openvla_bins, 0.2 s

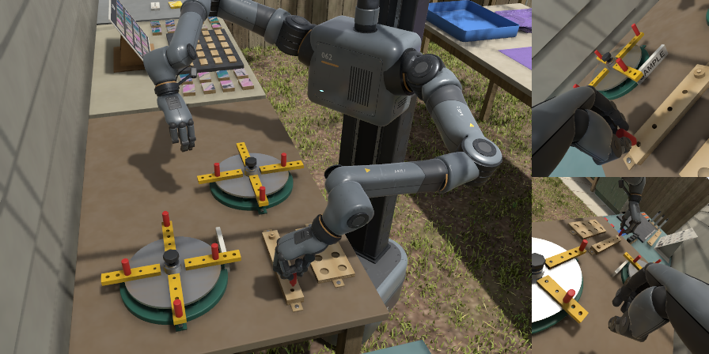R -220 -93 1330, 0 81 58, 43 53 -74, 15, tips 16 31 124, 25 63 125, 6 62 125, -13 41 67. L 61 206 1069, 0 81 58, 100 0 0, 6, tips 17 -34 123, 25 -59 124, 6 -55 124, -13 -40 59. Base. Camera 871, 0 -81 -58

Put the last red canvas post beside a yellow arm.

128 128 128 128 128 128 40 128 128 128 128 128 128 128 128 128 128 128 128 125 96 119 128 131 130 0 128 128 128 128 128 128 128 128 128 128 127 127 128 128 128
